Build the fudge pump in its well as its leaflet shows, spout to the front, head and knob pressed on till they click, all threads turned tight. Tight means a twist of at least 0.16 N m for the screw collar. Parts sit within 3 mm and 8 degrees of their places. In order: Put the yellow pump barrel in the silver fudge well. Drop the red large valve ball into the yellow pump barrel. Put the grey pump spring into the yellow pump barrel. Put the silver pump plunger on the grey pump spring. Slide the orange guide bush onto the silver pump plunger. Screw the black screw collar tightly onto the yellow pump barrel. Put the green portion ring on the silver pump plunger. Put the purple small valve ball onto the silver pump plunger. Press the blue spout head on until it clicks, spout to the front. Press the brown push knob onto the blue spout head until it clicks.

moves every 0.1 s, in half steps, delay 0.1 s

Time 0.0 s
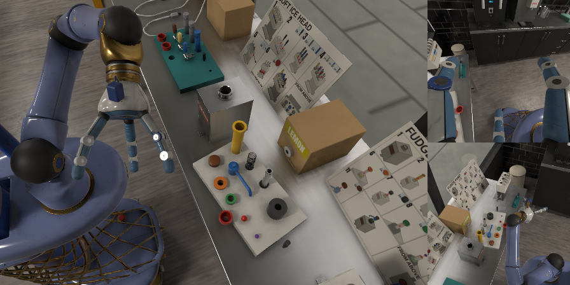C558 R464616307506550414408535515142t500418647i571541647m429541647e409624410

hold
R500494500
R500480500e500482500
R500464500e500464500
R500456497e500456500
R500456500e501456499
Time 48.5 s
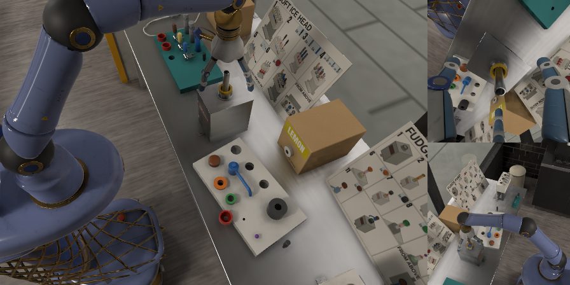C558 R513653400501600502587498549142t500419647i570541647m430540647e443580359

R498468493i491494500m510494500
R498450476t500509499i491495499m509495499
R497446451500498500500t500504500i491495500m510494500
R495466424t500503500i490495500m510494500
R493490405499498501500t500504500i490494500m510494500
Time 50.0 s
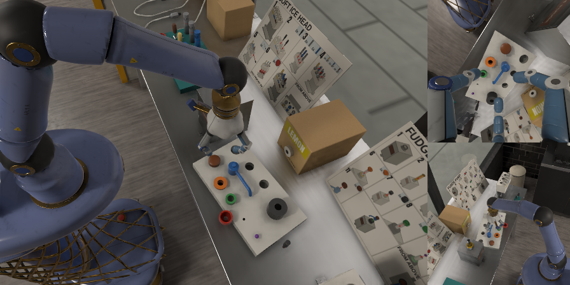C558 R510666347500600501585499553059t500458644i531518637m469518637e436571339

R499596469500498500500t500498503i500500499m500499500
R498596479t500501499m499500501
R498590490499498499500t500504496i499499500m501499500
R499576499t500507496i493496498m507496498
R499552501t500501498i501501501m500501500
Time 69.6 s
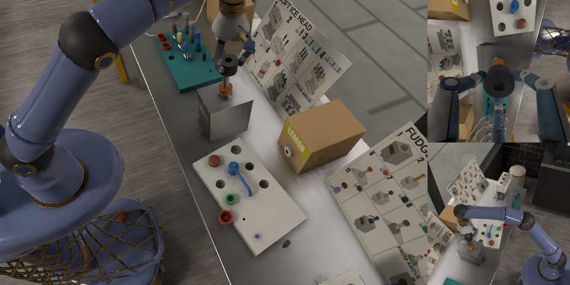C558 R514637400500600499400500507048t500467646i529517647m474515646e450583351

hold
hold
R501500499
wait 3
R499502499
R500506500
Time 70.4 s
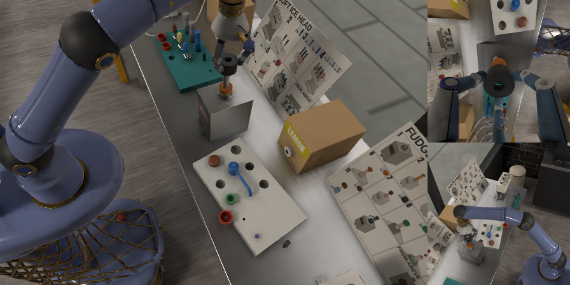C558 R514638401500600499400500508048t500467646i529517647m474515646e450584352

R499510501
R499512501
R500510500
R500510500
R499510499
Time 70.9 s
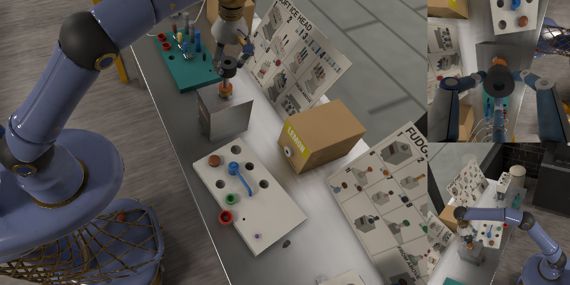C558 R514641401500600499400500508048t500467646i529517647m474515646e450584351

R497510500i483490493
R499510501
R500510500
R500510500
R500508500
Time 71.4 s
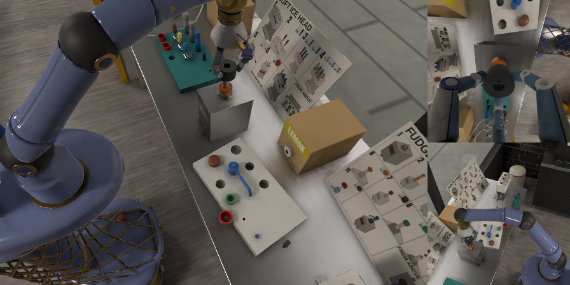C558 R513643401500600499400500508048t500467646i528517646m474515646e450583351

R500510500
R500510500
R500508500
R500510500
R500510500
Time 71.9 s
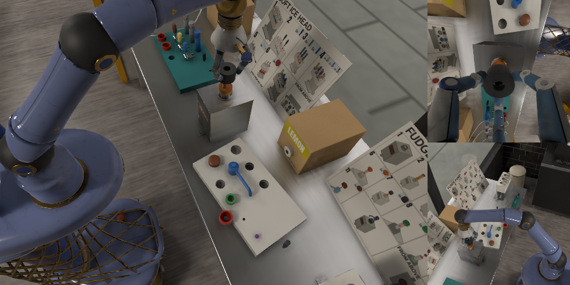C558 R513646401500600499400500508048t500467646i528517646m474515646e450584350

R500508500
R499508499
R499510499
R500508500
R500508500
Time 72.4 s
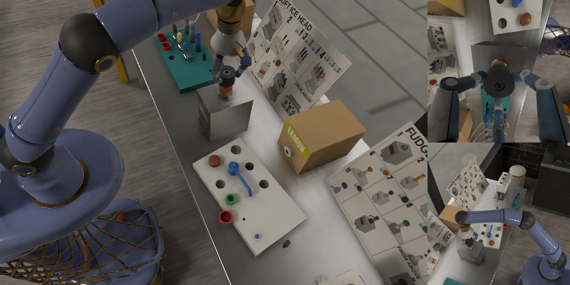C558 R513649401500600499400500508048t500467646i528517646m474515646e451584350

R500504500
hold
hold
R500512500
R500528500
R501538499
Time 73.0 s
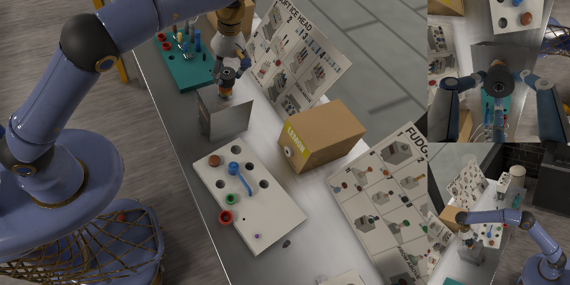C558 R513651401500600499400500508048t500467646i528517646m474515646e451584350

R501540499
R500532500
R500520500
hold
hold
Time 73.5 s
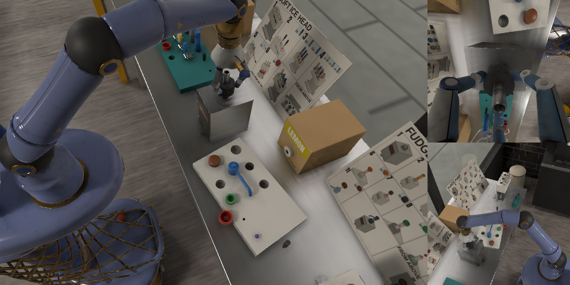C558 R513660401500600499400500508048t500467646i528517646m474515646e452585350

R499498499
hold
R499498499500506500500
R499500499500544500500
R500502500500582500500
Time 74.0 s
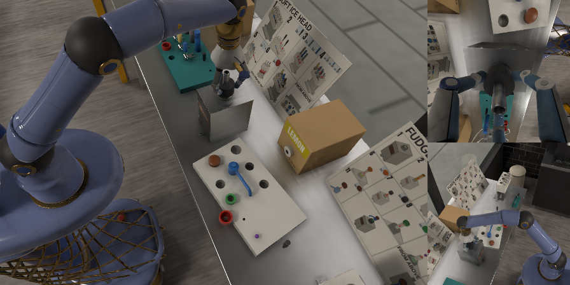C558 R513661401500600500400500509048t500468646i528517646m474515646e452585350

R499504499500598500500
R499504499500602500500
R499502499501602501500
R499502499501600501500
R497504500499600501500
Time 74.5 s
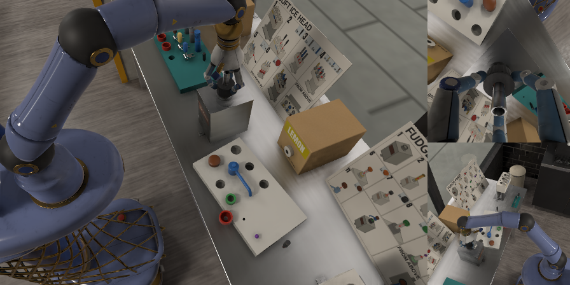C558 R514661401501600500446500584048t500467646i528517646m474515646e449583354

R497502500499602501500
R497502500501602501500
R496504502501600501500
R497504503500600500500
R497502503500602500500
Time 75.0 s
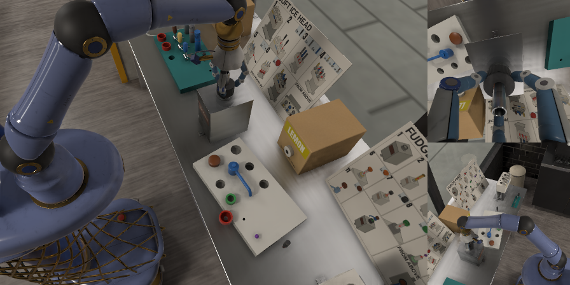C558 R514661401501600499539500592048t500468646i528517646m473515646e446583358

R497502503501602501500
R497504503501600501500i484490494m517493494
R497504503500600500500
R499502504500600500500
R499502504501602499500
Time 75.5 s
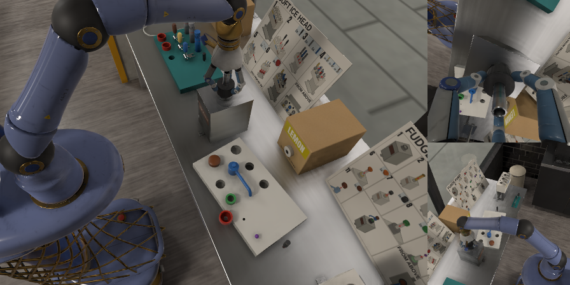C558 R514661400500600499596500528048t500468646i528517646m474516646e444583363

R499504504501602499500
R499504504501600499500
R502504504500600500500
R502504504500602500500
R502502504501602499500
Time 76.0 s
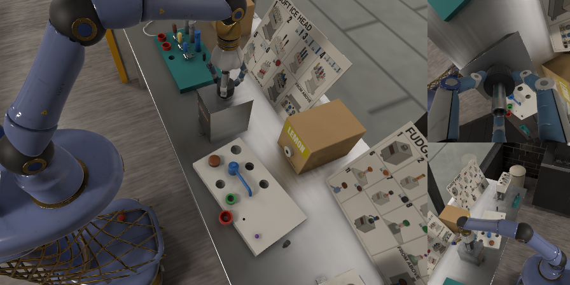C558 R513661400500600499577500436048t500468646i528518646m474516646e442583367

R500502503501600499500
R501504501500600500500
R501504501500600500500
R501502501499594499500
R501502501499558499500
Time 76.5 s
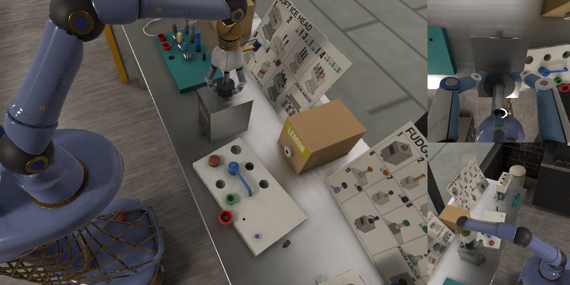C558 R513661401499600500480500402048t500468646i528518646m474516646e440584372

hold
R503502500500502500500
Rt499512496m517491493
Rt499509497i487492495m513493495
R500502500t500503499i496497499m505498499
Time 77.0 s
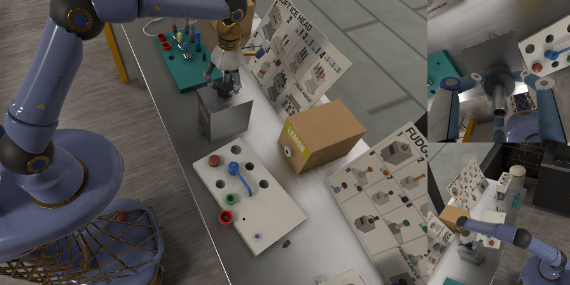C558 R513661401499600500456499410048t500468646i528518647m474516646e439585373

Rt500499500i501500500m500501500
R501502499499498499500t500499500i501500500m499501500
R501502499500496500500t500498500i501501500m498501500
R500502500t500498500i502501500m498501500
R500502500500498500500t500495500i504502500m495503500
Ri503501500m495502500
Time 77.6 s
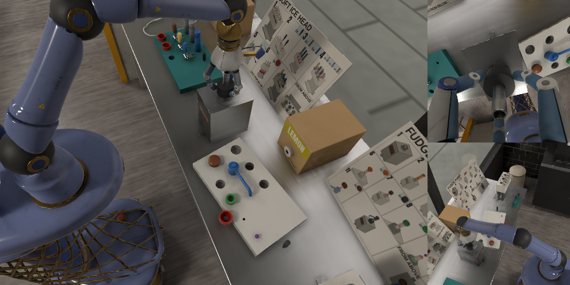C558 R513662401499600500457499410054t500465646i531519647m471518647e439585373

R500498500500490500500
R499498499500454500500
R499500499500418500500
R500500500500404500500
R500500500503400500500
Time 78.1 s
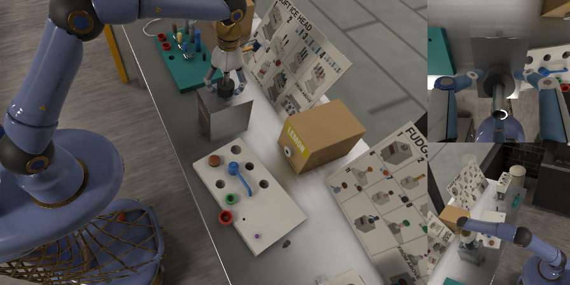C558 R513662401499600499500499400062t500461646i533520647m467520647e440584371

R500498500503400500500
R501498499500400500500
R500500500500400500500
R500500500501400501500
R500498500501400501500
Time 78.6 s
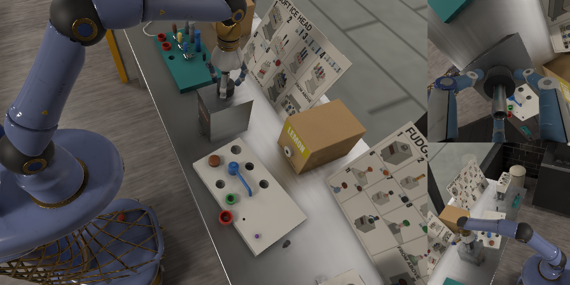C558 R513662401499600500582501443062t500461646i533520647m467520647e442583367

R500500500500400500500
R500500500500400500500
R500498500501400501500
R500500500501398501500
R500500500501398499500
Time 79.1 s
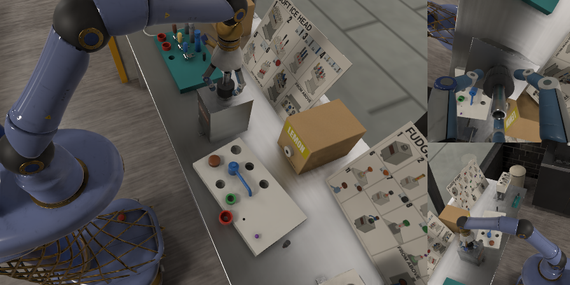C558 R513662401499600500593501536062t500461646i533520647m467520647e445583362

R500500500501400499500
R500498500500400500500
R500500500500400500500
R500500500501400501500
R499500499500400500500
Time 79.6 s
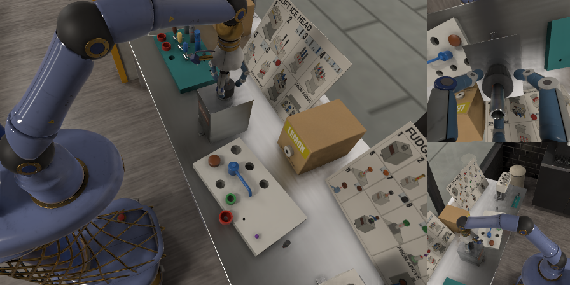C558 R513662401499600500522501598062t500461646i533520647m467520647e447583358

R501500499500400500500
R500498500500400500500
R500500500500400500500
R499500499500400500500
R500498500503400500500
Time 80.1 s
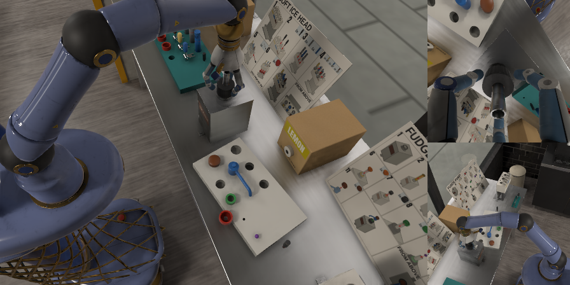C558 R513662401499600499439500579062t500461646i533520647m467520647e450584354

R500498500503400500500
R500500500500406500500
R500500500500444500500
R500500500500482500500
hold
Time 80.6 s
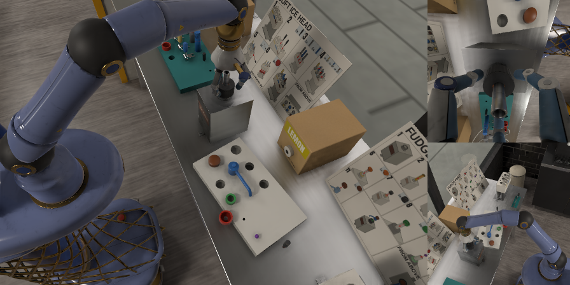C558 R513662401499600499400499508062t500461646i533520647m467520647e453586350

hold
Rt500502500i498498500m502498500
Rt500504500i496497500m504497500
Ri496497500
Rt500504500i495497500m504497500
Rt500504500i495497500m504498500
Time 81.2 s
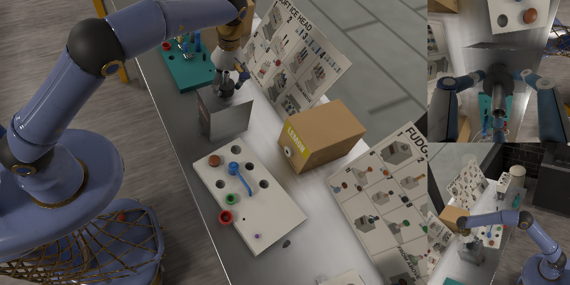C558 R513662401499600499400499508054t500465646i530517647m470517647e453586350

Rt500499500i498499500m504498500
Rt500499500i500500499m501499500
Rt500505499i493496498m506497498
Rt500511497i486492495m512493495
Rt500515496i481489493m517490493
R500500500500506500500
R500500500500544500500t500513496
R500500500500582500500
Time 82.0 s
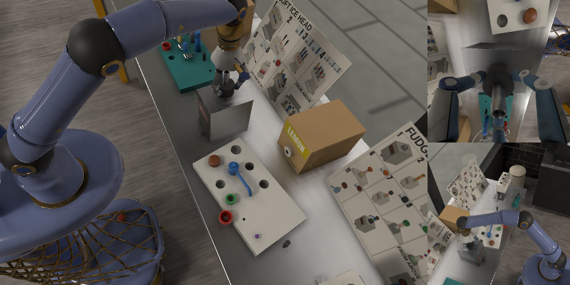C558 R513662401499600499400499510048t500467646i527516646m473516646e453586350

R500500500499598499500
R500500500499602499500
R500500500500602500500
R499500499500600500500
R499500499497600500500
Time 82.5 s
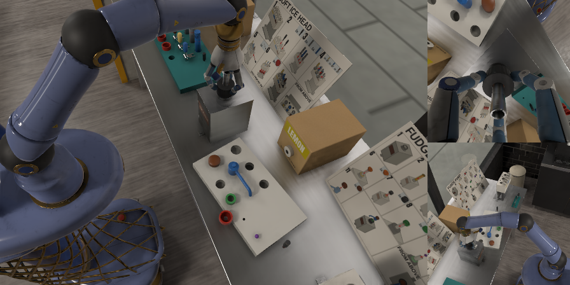C558 R513662401499600499446500584048t500467646i527516646m473515646e450584354

R499500499497602500500
R497500500500602500500
R497500500500600500500
R499500499497600500500
R497500500497602500500
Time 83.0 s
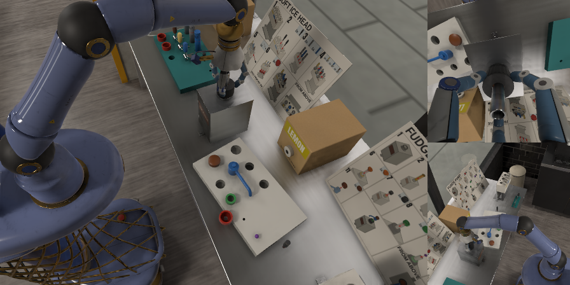C558 R513662401499600499539501592048t500467646i526516646m472515646e447583359

R497500500499602499500
R497500500500600500500
R497500500500600500500
R497500500497602500500
R496500502497602500500
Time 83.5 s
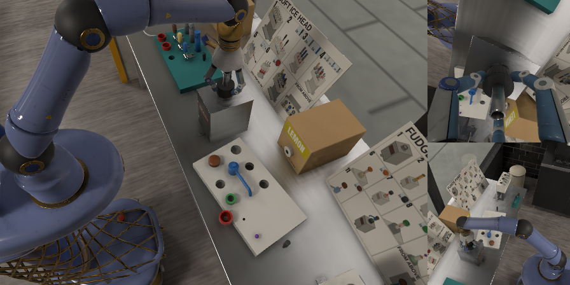C558 R514662401499600499598502518048t500467646i527516646m473516646e445583363

R496500502500600500500
R496500502500600500500
R496502502499602499500
R497502503497602500500
R497500503499600501500
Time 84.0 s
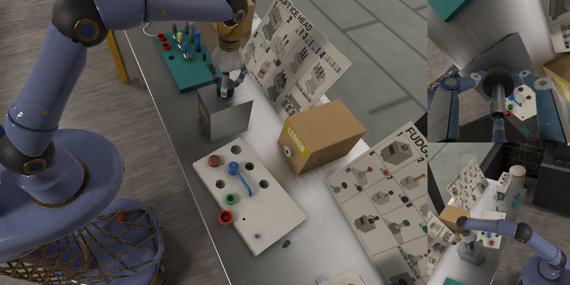C558 R514662401499600499570500428048t500467646i527516646m473516646e442584367

R497502503500600500500
R497502503499600499500
R497502503499602499500
R499502501500594500500
R499500501500558500500
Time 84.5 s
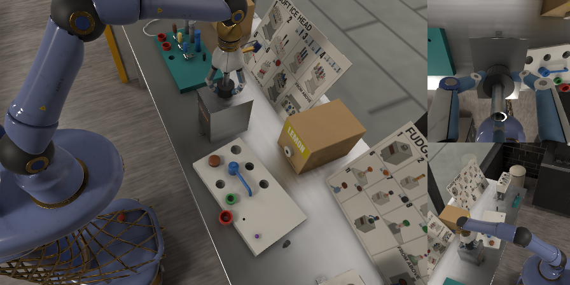C558 R513662401499600499479499402048t500468646i527516646m473516646e440585372

hold
hold
hold
Rt500506498i491495497m508495497
Rt500499500i500499500m501500500
R499502501500496500500i501500500m499500500
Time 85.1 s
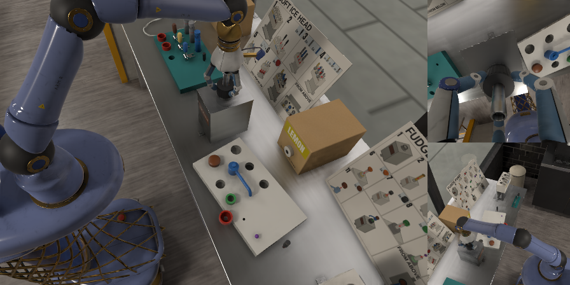C558 R513662401499600499455499411049t500467646i528517647m473516646e439585373

Rt500498500i501500500m499501500
Rt500498500i501501500m498501500
R500500500500498500500t500497500i502501500m497501500
Rt500497500i505502500m495502500
R501500499500492500500
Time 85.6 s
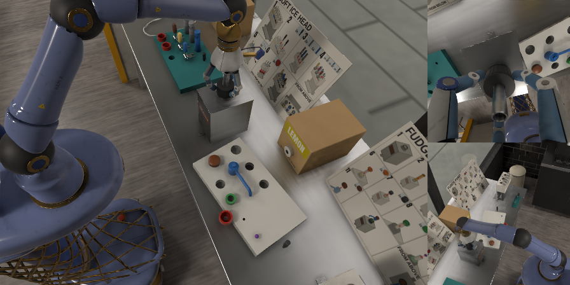C558 R513662401499600499457499410054t500464646i530518647m471518646e439585373

R501500499501456501500t500498500i503501500
R499500499501418501500
R499498499500402500500
R500498500500398500500
R501498501500400500500
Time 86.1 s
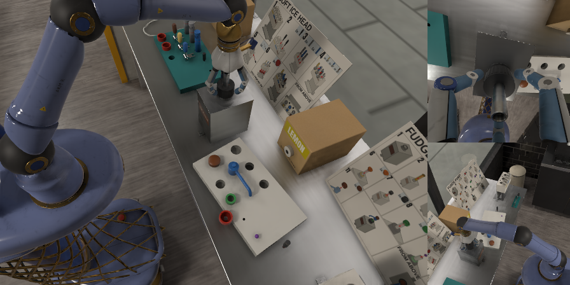C558 R513662401499600499519499402062t500461646i534520647m467519646e440584371

R501500499501400501500
R499500499501400501500
R500500500500400500500
R500498500500398500500
R500498500501400501500
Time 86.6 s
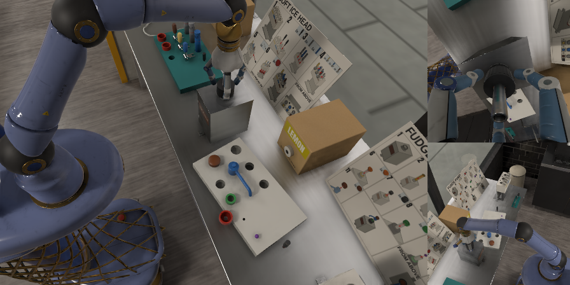C558 R513662401499600499592500460062t500461646i534520647m467519646e443583366

R500500500501400501500
R500500500501400501500
R500500500501400501500
R500498500500400500500
R500498500501398499500
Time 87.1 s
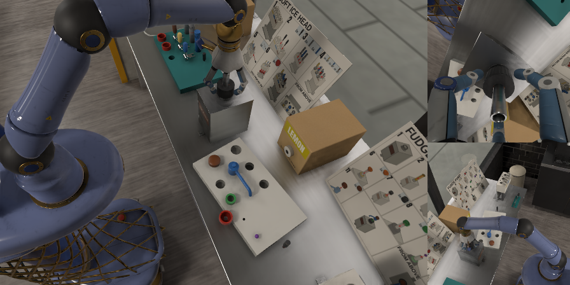C558 R513662401499600499584501554062t500461646i534520647m466519646e445583361

R500500500501398501500
R500500497500400500500
R500500500500400500500
R499498501501400501500
R500500500501400501500
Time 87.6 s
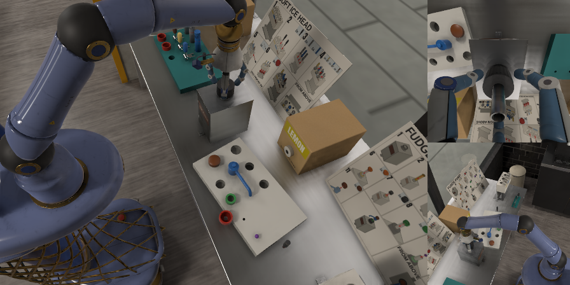C558 R513662401499600499502501600062t500461646i534520647m466519646e448583357

R501500499501400499500
R500500500501400499500
R500500500500400500500
R500500500500400500500
R499498499500400500500
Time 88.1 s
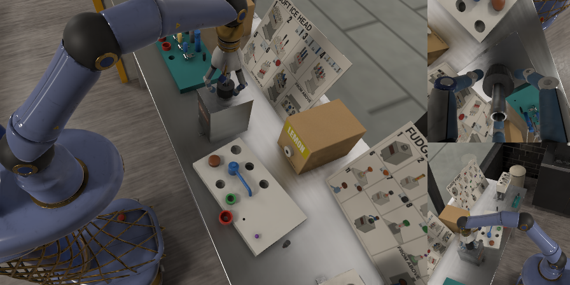C558 R513662401499600500419499558062t500461646i534520647m466519646e451585352

R499498499500406500500
R500500500503442500500
hold
R500500500500498500500
hold
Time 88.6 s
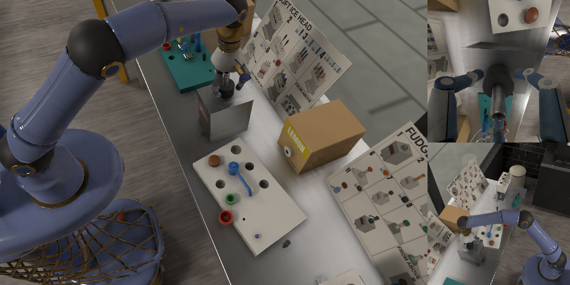C558 R513662401499600500400499507062t500461646i534520647m466519646e453586349

Rt500502500i497498500m502499500
Rt500504500i495497500m504498500
hold
Rt500504500i495497500m504498500
Rt500504500i495497500m504498500
Rt500504500i495497500m504498500
